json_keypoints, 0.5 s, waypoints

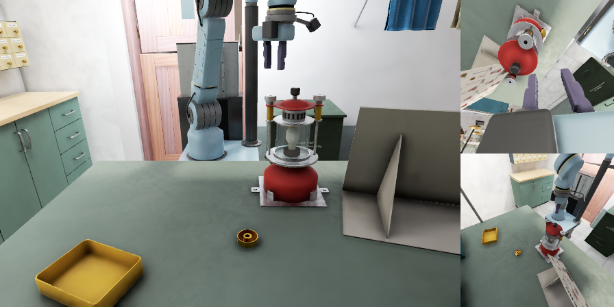R 445 249 324, 1 0 -100, -77 -64 -1, 35. Base. Camera 1184 180 405, -92 -7 -39, -6 100 -3
{"arm": {"points": [443.7, 248.6, 444.4, 466.2, 266.5, 324.7, 423.8, 231.5, 324.1]}, "base": [0.0, 0.0, 0.000]}

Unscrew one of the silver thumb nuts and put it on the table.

{"arm": {"points": [471.1, 228.2, 436.2, 498.1, 219.2, 316.4, 446.7, 238.8, 316.0]}, "base": [0.0, 0.1, 0.000]}
